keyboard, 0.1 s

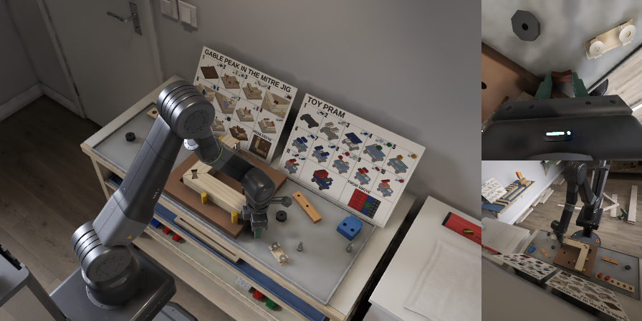R 52 1195 750, 0 100 0, 12 0 -99, 39. Base. Camera 1226, 0 75 66, 100 0 0

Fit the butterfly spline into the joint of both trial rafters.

> r5 x10
